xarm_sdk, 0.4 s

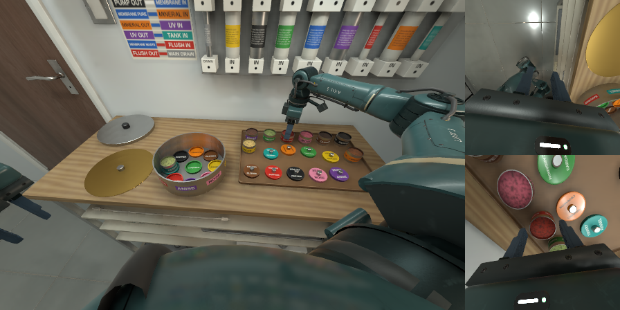R 478 -481 872, 0 0 -100, -64 77 0, 64. L 383 265 950, -1 0 -100, 71 -70 0, 36. Base. Head -26 44. Camera 103 -36 1253, 64 -31 -70, -44 -90 0
right.set_servo_cartesian([477.7, -480.6, 872.4, 179.8, -0.1, -140.2])
right.set_gripper_position(496)
left.set_servo_cartesian([382.7, 264.7, 949.7, -180.0, 0.4, 45.3])
left.set_gripper_position(275)
base.move(0.0, 0.0, 0.0)
head.move(-26.1, 44.2)

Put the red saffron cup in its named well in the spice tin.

right.set_servo_cartesian([477.4, -480.3, 851.3, 179.9, -0.1, -140.0])
left.set_servo_cartesian([382.7, 264.8, 949.7, -180.0, 0.4, 45.3])
base.move(-0.1, 0.0, 0.0)
